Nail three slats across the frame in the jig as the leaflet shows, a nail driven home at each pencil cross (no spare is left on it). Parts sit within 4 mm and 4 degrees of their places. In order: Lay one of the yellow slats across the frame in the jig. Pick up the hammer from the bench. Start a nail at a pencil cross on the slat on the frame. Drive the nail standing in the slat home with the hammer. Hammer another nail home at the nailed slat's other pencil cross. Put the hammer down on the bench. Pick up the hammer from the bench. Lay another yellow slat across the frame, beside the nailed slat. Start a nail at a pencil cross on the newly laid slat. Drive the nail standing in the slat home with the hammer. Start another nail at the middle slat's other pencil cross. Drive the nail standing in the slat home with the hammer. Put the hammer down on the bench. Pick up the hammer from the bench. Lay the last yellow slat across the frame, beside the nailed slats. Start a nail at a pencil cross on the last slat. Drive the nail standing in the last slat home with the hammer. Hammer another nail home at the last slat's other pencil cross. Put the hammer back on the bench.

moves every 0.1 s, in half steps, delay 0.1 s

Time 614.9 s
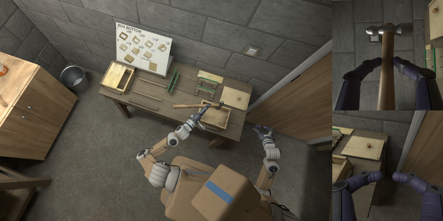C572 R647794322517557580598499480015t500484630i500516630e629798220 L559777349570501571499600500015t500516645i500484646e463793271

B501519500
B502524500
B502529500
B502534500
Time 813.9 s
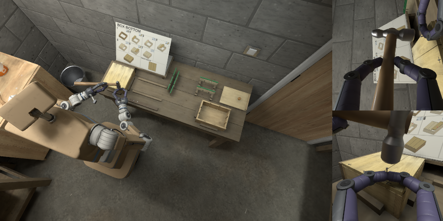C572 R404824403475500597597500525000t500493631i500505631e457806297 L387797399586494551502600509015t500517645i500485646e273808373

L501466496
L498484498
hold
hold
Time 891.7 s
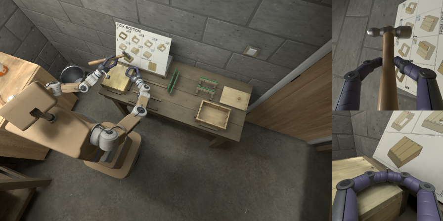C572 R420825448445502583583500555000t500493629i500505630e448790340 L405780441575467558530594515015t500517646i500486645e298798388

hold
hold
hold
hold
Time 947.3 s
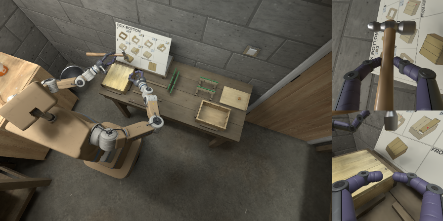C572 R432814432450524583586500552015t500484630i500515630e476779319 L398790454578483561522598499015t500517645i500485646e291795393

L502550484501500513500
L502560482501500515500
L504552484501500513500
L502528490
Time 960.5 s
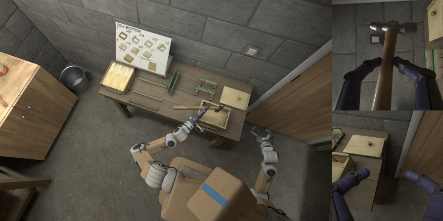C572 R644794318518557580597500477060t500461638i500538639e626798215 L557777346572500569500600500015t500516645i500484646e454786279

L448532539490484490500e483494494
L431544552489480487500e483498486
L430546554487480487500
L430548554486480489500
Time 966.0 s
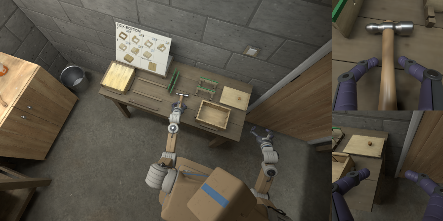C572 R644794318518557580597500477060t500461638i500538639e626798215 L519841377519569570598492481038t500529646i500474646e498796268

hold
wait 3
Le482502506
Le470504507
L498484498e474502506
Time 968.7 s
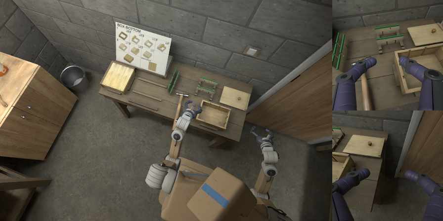C572 R644794318518557580597500477060t500461638i500538639e626798215 L541792358539558572587500452040t500529646i500472646e503797263

R498468498e483470504 L498468498e502468502
R500458498e483462504 L498458498e499460504
R500446498e484456509 L498448498e503454507
R500444498e490454510 L498444498e504454509
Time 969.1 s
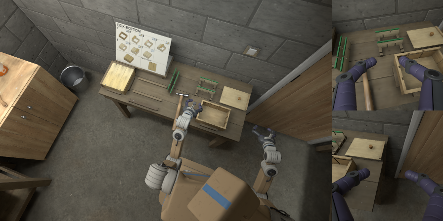C572 R644785318518557580597500478060t500461638i500538639e620790217 L541782358540557572587500451040t500529646i500472646e505788263

R498452498e495458505 L498452498e503456507
R498456498e498458502 L500456498e501458504
R500458498e498458502 L500458498e502458502
R500456498e497458503 L498456498e502456502
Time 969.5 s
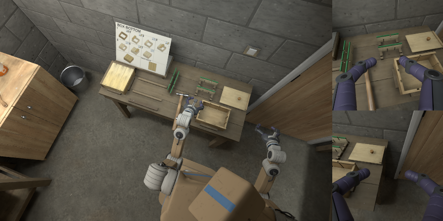C572 R644776318518557580597500478060t500461638i500538639e619783217 L541774358540558572587500451040t500529646i500472646e505781263

R498456498e497458503 L498456498e502458502
R498458498e496458501 L498458498e502458502
R498458498e496458501 L498458498e502458500
R498456498e495458503 L498458498e502458502
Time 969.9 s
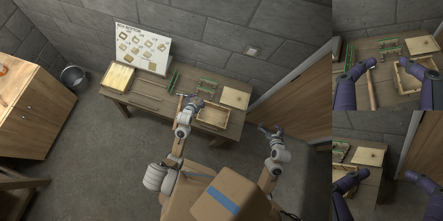C572 R644767318518557580597500478060t500461638i500538639e618774217 L541765358540557572587500451040t500529646i500472646e505772263

R500458498e495458503 L498458498e500458502
R500456498e495456505 L500456498e499458504
R498458498e493458505 L498458498e502458502
R498458498e493458505 L498458498e502458502
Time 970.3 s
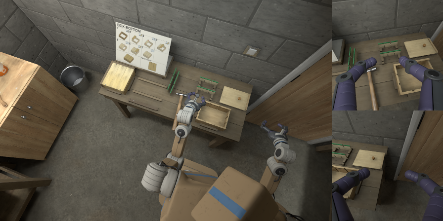C572 R644759318518557580597500478060t500461638i500538639e616765218 L541756358540557572587500451040t500529646i500472646e505763263

R498464498e487458501 L498464498e498460500
R500474498e483464502 L500474498e491468502
Re487482503 Le493484503
Le502496502
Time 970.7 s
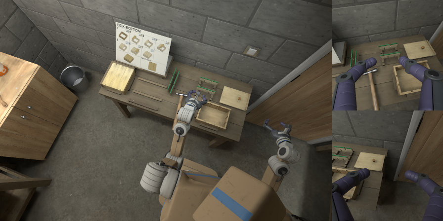C572 R644752318518557580597500478060t500461638i500538639e612756218 L541750358539558572587500452040t500529646i500472646e503755262

L498496498e505500503
Le503498505
Le501498504
Le501498504
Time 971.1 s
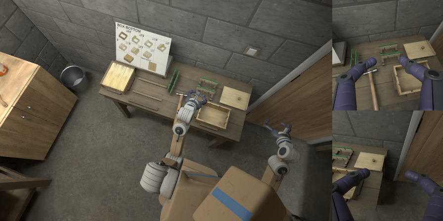C572 R644753318518557580597500477060t500461638i500538639e613756218 L541750359540558572587500452040t500529646i500472646e504755262

Le501498504
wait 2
Le499500506
Le493500511
Le489498514
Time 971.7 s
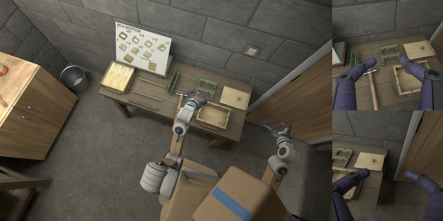C572 R644753318518557580597500477060t500461638i500538639e613756218 L541750358540558572587500452040t500529646i500472646e503755263

Le496498509
Le496498507
Le501498506
Le503498503
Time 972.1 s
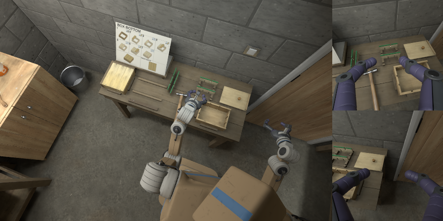C572 R644752318518557580597500477060t500461638i500538639e613756218 L541750359539558572588500452040t500529646i500472646e502755264

Le503498505
Le501498504 B500500499
Le501498504 B501503493
Le499498504 B502508481
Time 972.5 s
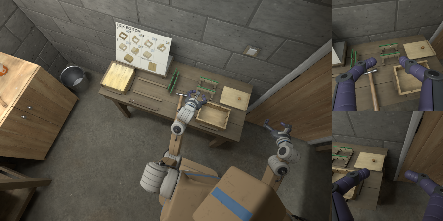C572 R644753318518557580597500477060t500461638i500538639e613756218 L541750359540558572587500451040t500529646i500472646e502755264

Le499498504 B504513468
Le499498504 B505517458
Le501498504 B507521447
Le501498504 B508525438
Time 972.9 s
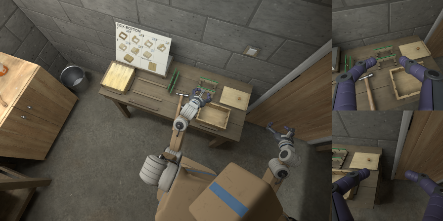C572 R649753312525557578595500469060t500461638i500538639e609756216 L550750362546558568583500444040t500529646i500472646e502755271

Le502498502 B509527432
Le502498502 B510529427
L498498498e502498502 B510530425
Le502498502 B510531424
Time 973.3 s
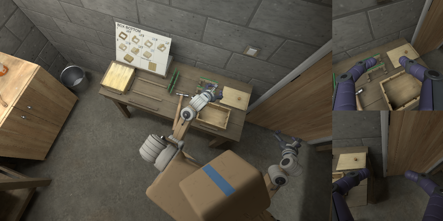C572 R657752298541557571587500450060t500461638i500538639e598756212 L570750367559558557570500428040t500529646i500472646e505755288

Le503498503 B510530425
Le503498503 B509528429
Le503498503 B508526435
Le503498503 B507523444
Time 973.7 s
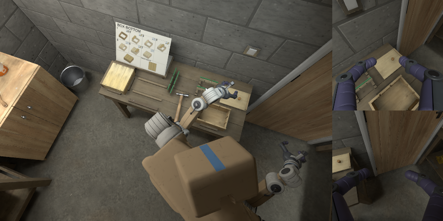C572 R662752281556557560573500432060t500461638i500538639e586756210 L593750367570558542552500414040t500529646i500472646e512755304

Le503498503 B506519453
Le503498503 B505514465
Le503498503 B503509477
Le503498503 B501504489
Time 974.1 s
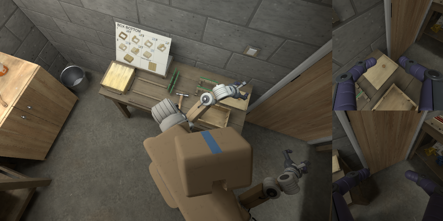C572 R664752269564557552563500422060t500461638i500538639e578756210 L608750365575558532539500408040t500529646i500472646e519755314

Le503498503
Le505498503
Le505498503
Le505498503
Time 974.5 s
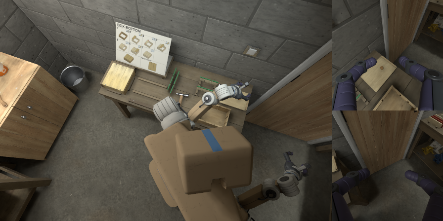C572 R664752267565557550561500421060t500461638i500538639e577756210 L610750364576558530537500407040t500529646i500472646e520755315

Le503498503
Le503498503
Le503498503
Le503498503
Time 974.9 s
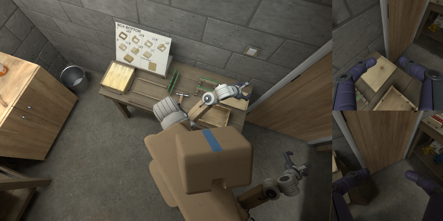C572 R664752267565557550561500421060t500461638i500538639e577756210 L610750364576558530537500407040t500529646i500472646e520755315

Le503498503
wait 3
L490508506498498502500
L469542526490488510500
L433590552479476520500e472508514
L386634575469462530500e460512515
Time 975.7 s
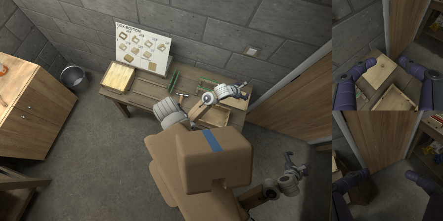C572 R664753267565557550561500421060t500461638i500538639e577756210 L607754366573561531540498409040t500529646i500472646e519755315

L339664584460448538500e448514513
L300672575456440541500e440514513
L274660555458436540500e435510514
L269636533460436538500e433508513
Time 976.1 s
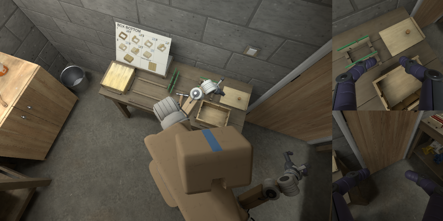C572 R664752267565557550561500421060t500461638i500538639e577756210 L574789383542585531572490431040t500529646i500472646e508758316

L283606514468440534500e440504513
L330568498477452528500e450502511
L386538494485468519500e467500509
L448514494494484509500
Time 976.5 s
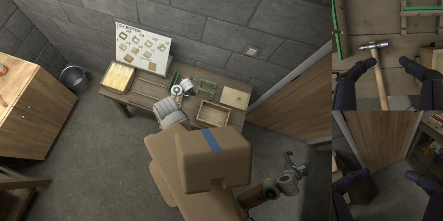C572 R664752267565557550561500421060t500461638i500538639e577756210 L528814387509598519595497470040t500529646i500472646e496760317

hold
L500494498500500502500
hold
Lt500499500
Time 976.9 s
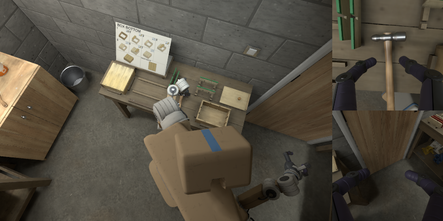C572 R664752267565557550561500421060t500461638i500538639e577756210 L521816387504598517597500476040t500529646i500472646e494759317

L502524502t500497499i500503499
L506568512t500492498i500510498
L503588513t500497499i500504499
L500584510t500502501i500498501
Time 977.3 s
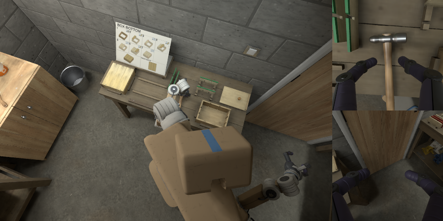C572 R664752267565557550561500421060t500461638i500538639e577756210 L522823388504599516597500476034t500526645i500475646e488759322

L499566504502498498500
L500552500t500503501e492492527
L498530498
L498510498
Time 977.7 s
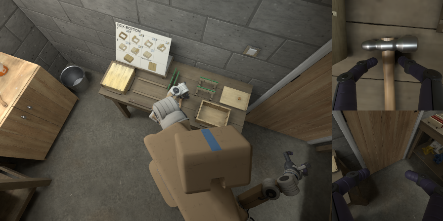C572 R664752267565557550561500421060t500461638i500538639e577756210 L522839390503599517597500477037t500527646i500473646e484757330

hold
hold
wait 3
L501496496
hold
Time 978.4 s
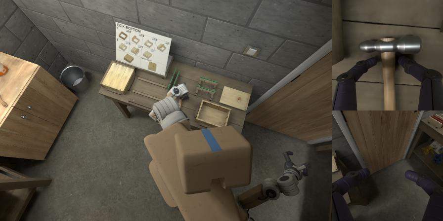C572 R664752267565557550561500421060t500461638i500538639e577756210 L522841390504598517597500477038t500527646i500473646e483756330

hold
hold
L498498498
hold
L498498498
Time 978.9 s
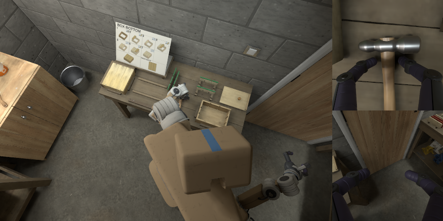C572 R664752267565557550561500421060t500461638i500538639e577756210 L522841390504598517597500477038t500527646i500473646e483756330

L500500498
hold
L500498498
L498498498
L498500498
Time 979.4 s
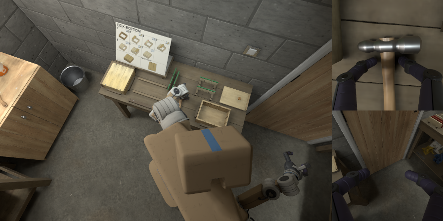C572 R664752267565557550561500421060t500461638i500538639e577756210 L523841390504598517597500477038t500527646i500473646e484756330

hold
L498496498
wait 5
L500494498t500495500i500505500
hold
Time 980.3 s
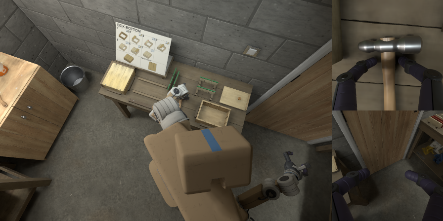C572 R664752267565557550561500421060t500461638i500538639e577756210 L522842390504598517597500477038t500527646i500473646e483756330

L498494500t500495500
Lt500495500i500505500
L498496498t500495500i500505500
Lt500499500
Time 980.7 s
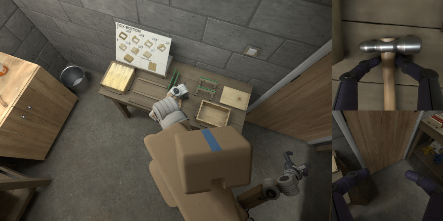C572 R664752267565557550561500421060t500461638i500538639e577756210 L522841390504598517597500477026t500521646i500479646e483756330

Lt500501500i500505500
Li500505500
Li500505500
Lt500492497i500507497
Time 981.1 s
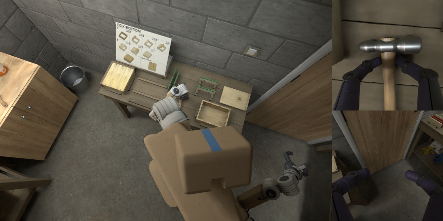C572 R664752267565557550561500421060t500461638i500538639e577756210 L522841390504598517597500477022t500522647i500483647e483756330

Lt500481493i500522490
Lt500471486i500535479
Lt500471486i500538477
Li500538476
Li500539476
Le498496510
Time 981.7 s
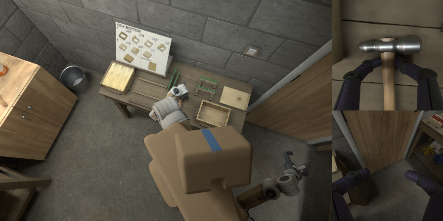C572 R664752267565557550561500421060t500461638i500538639e577756210 L522841390504598517597500477018t500518645i500484646e483756330

Le492494519
L500486498
L500462498498500500500
L501438496
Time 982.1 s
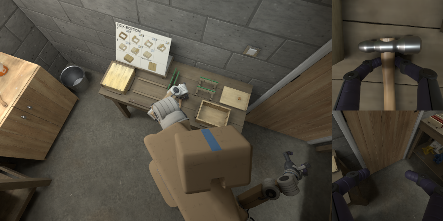C572 R664752268565557550561500421060t500461638i500538639e577756210 L522840390504599517597500477018t500519645i500484646e482756332

L498426491
L492426480500502500500
L482442453500510500500
L470456425500516500500
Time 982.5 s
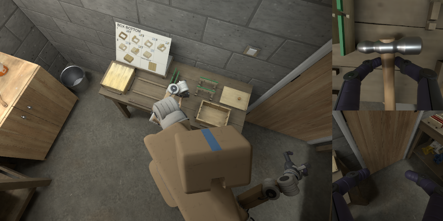C572 R664752267565557550561500421060t500461638i500538639e577756210 L522826387505598517597500476018t500518645i500484646e484758325

L462472407500518500500e493502414
L463482403500520502500e482496418
L467488412500522502500e489492424
L475492431498526500500
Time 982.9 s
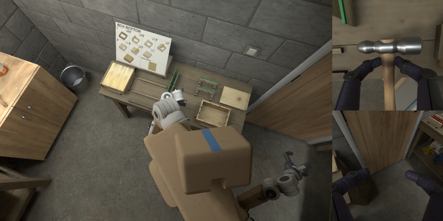C572 R664752267565557550561500421060t500461638i500538639e576756210 L514820368506598517592500462018t500518645i500484646e482758307

L488496462498530500500
L497498487498534500500
L498500498498536500500e506506526
L502498500500536500500e474502541
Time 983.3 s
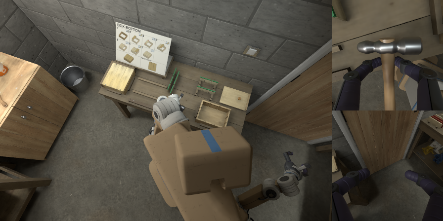C572 R664752267565557550561500421060t500461638i500538639e577756210 L512820361511598514581500441018t500519645i500484646e484757299

L500498500500536500500e431492560
L498498498498536500500e421486566
L495500495498536502500e440484554
L497498495498536500500e456484547
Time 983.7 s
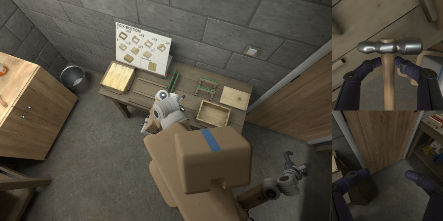C572 R664752267565557550561500421060t500461638i500538639e577756210 L512820362513598511562501422018t500519645i500484646e472756310

L501496496498536500500e461484544
L498496498498536500500e465480545
L498496500500536500500e467480544
L498496498500536500500e469478544
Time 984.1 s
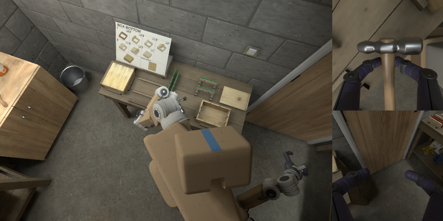C572 R664752267565557550561500421060t500461638i500538639e577756210 L512820361516599507539500408018t500519645i500484646e463752319

L498494498498536498500e473478545
L498494498498536500500e475476546
L498494498500536500500e479474547
L498494500500536500500e481474547
